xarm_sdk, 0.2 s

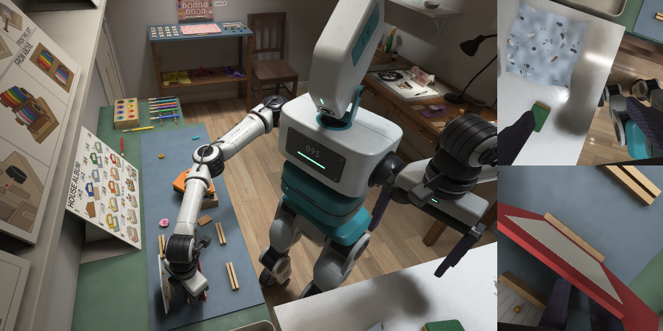R 586 -35 22, 0 0 -100, -7 100 0, 21. L 287 334 403, 0 0 -100, 0 -100 0, 128. Base. Camera 767 374 912, -53 -54 -65, -73 68 3
right.set_servo_cartesian([586.5, -34.6, 21.9, -179.9, -0.2, -176.2])
right.set_gripper_position(138)
left.set_servo_cartesian([286.7, 333.9, 403.1, 179.8, -0.1, 0.2])
left.set_gripper_position(850)
base.move(0.0, 0.0, 0.0)

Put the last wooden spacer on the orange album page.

right.set_servo_cartesian([586.5, -34.6, 27.4, -179.9, -0.2, -176.2])
right.set_gripper_position(0)
